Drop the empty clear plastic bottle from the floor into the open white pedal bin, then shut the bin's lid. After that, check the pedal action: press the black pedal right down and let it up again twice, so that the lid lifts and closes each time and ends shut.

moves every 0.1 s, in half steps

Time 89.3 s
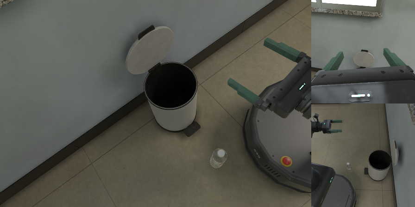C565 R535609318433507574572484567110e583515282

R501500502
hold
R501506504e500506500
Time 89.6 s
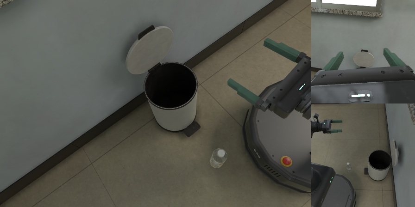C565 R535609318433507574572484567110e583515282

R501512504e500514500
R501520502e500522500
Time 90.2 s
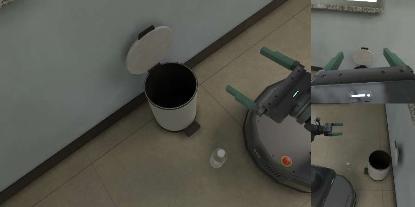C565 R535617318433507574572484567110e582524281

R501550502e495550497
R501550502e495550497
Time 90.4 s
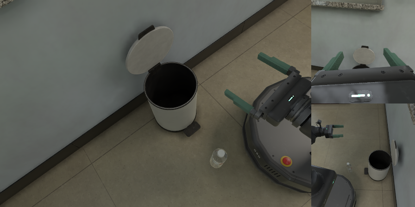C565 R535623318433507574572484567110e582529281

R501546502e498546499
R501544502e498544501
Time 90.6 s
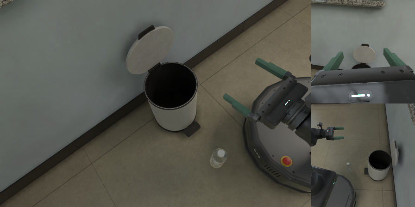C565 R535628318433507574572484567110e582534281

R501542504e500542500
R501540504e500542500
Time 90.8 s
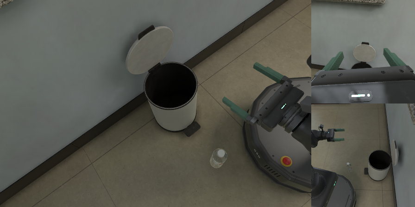C565 R535633319433507574572484567110e582539281

R501540502e500542500
R501540502e502540501
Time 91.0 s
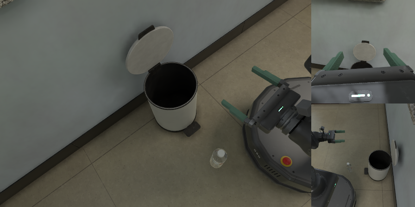C565 R535637319433507574572484567110e581543281

R502544501e500544500
R502542501e500544500
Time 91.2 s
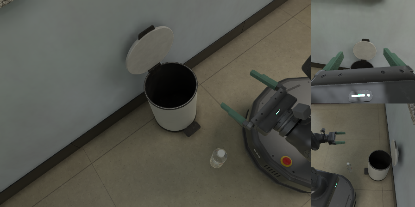C565 R535642319433507574572484567110e582548281

R501542502e499544498
R501540502e498542501
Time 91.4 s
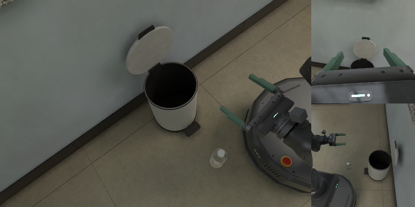C565 R535645318433507574572484567110e582553281

R501540502e500540500
R501540502e501540502
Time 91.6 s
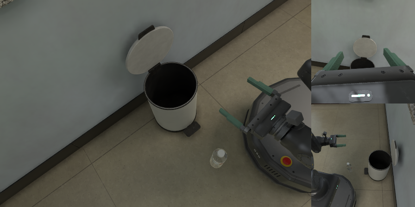C565 R535651319433507574572484567110e582557281

R501542502e500544500
R501542502e500542500
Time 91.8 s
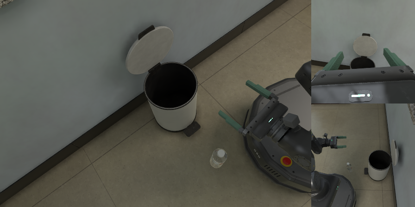C565 R535656319433507574572484567110e582562281

R501540502e500542500
R501538502e501540502
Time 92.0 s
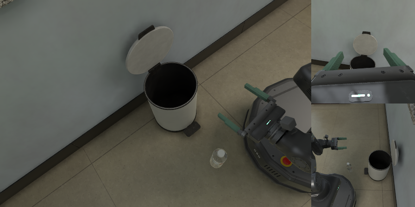C565 R535660319433507574572484567110e582566281

R501542502e500542500
R501542502e500544500
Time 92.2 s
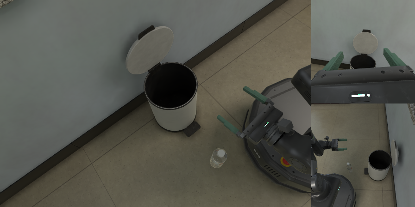C565 R535665319433507574572484567110e582571281

R501544502e499544498
R501540502e500542500
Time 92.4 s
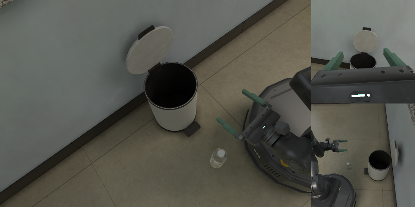C565 R535669319433507574572484567110e582575281

R501538502e501540502
R502540501e500540500
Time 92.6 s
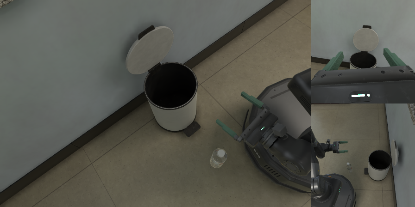C565 R535674319433507574572484567110e582580281

R502542501e499544498
R501540502e500542500
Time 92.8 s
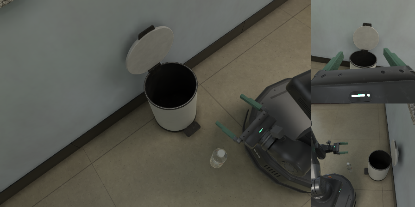C565 R535677319433507574572484567110e582584281

R501540502e501540502
R501542502e500542500
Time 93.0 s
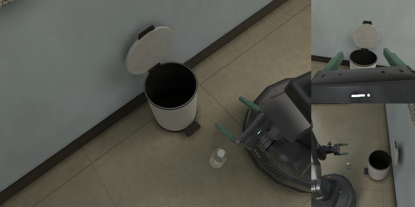C565 R535683319433507574572484567110e582589281

R501544502e498544499
R501540502e500542500
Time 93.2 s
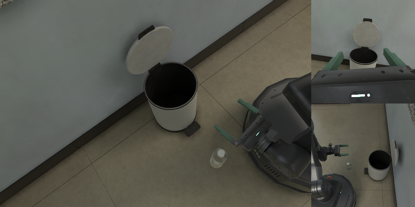C565 R535687319433507574572484567110e582593281

R501538502e501540502
R501540502e500542500
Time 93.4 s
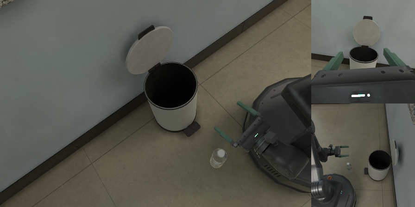C565 R535691319433507574572484567110e582598281

R501542502e500542500
R500542500e500544500
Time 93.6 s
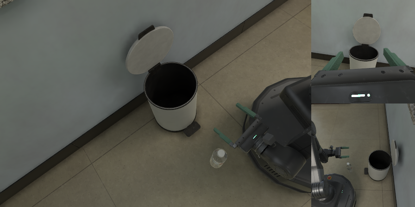C565 R535696319433507574572484567110e582602281

R500540500e502542501
R501536502e503536503
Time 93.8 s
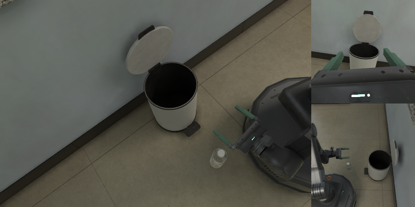C565 R535701319433507574572484567110e582607281

R501530502e506530507
R501522502e503524503
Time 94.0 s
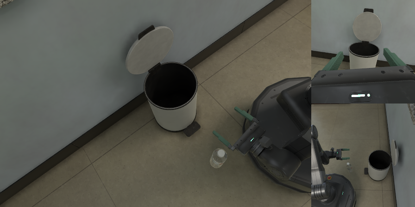C565 R535704319433507574572484567110e582610282

R501516502e500516500
R501510502e499510498
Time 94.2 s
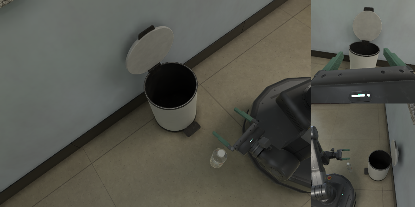C565 R535705319433507574572484567110e583612282

hold
hold
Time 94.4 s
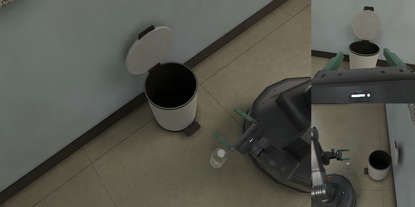C565 R535706319433507574572484567110e583613282

hold
hold
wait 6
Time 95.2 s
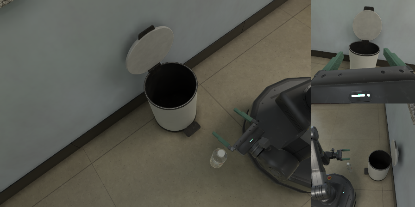C565 R535706319433507574572484567110e583613282

R507512496496496499500
R513530488491492496500
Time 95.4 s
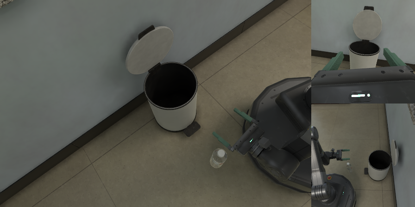C565 R536707318432508573571485568110e583613281

R521556480485488492500
R529578471480484487500
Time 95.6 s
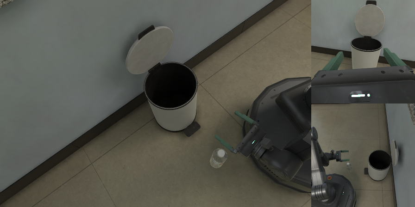C565 R538713316429513569568486572110e583615279

R536592465479480483500
R537596463476478482500
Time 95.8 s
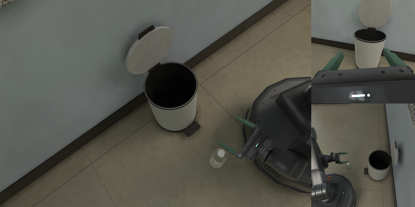C565 R541720313426520565564488576110e584619274

R540598464478478479500
R540598464477478477500
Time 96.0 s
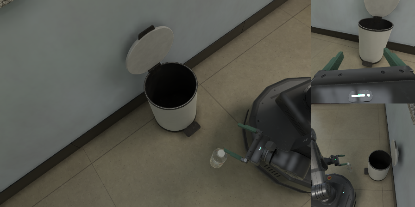C565 R546733308423533554554491583110e584624270

R542600463478478475500
R541600462478480475500
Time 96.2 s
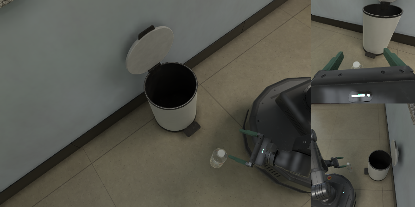C565 R550744304422543545547493588110e582630267

R535600463480480474500
R525598470482480474500
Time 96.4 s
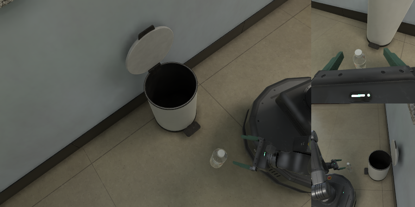C565 R554754300423553536540496592110e580636264

R505592480482480474500
R487584489485482475500
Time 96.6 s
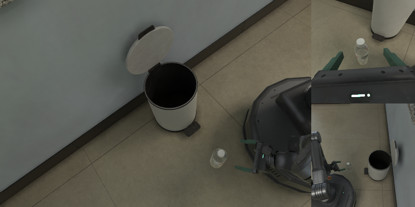C565 R555765297426562527533498595110e572643267

R479562498488486480500
R480540502492490488500
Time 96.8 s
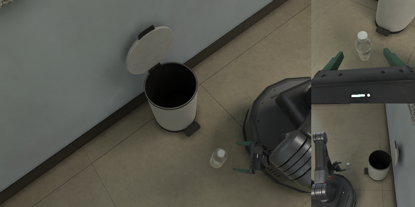C565 R553772297430569520527499596110e564647273

R486516502
hold
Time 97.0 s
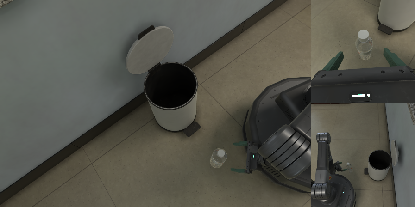C565 R552774297431570518525500597110e560648277

hold
R501500502
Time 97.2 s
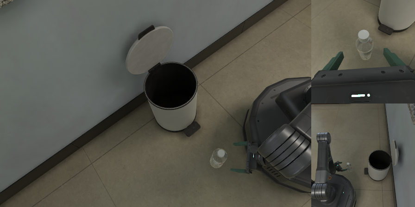C565 R551774297431570518525500597110e560648277

R499502502
R493510504
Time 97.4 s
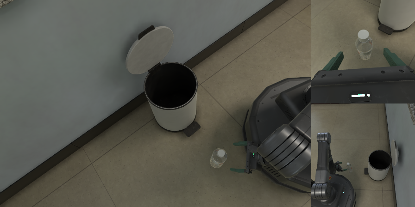C565 R551775297431570518525500597110e560649277

R483522505
R469540509
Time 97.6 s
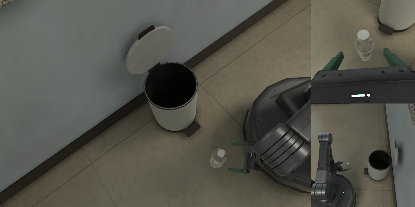C565 R550777298431570518525500597110e558651279

R460556513500500500496
R456560514
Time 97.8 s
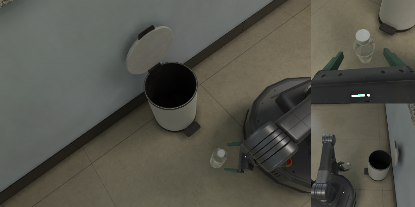C565 R544785300431570518526500597110e554657282

R456558514500500500469
R458554514
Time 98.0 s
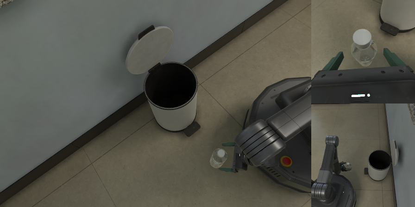C565 R539791301431570518526500597100e550663286

R463550510
R471538508
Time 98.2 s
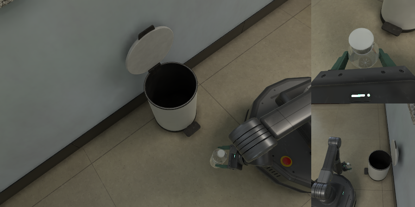C565 R537795302431570518526500597079e547668290

R477526506
R488514503
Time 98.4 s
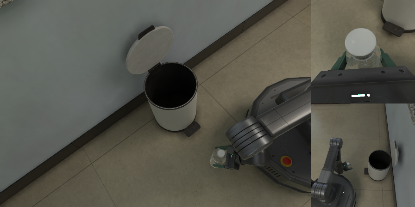C565 R533798303431570518526500597079e545670292

R496504501
hold
hold
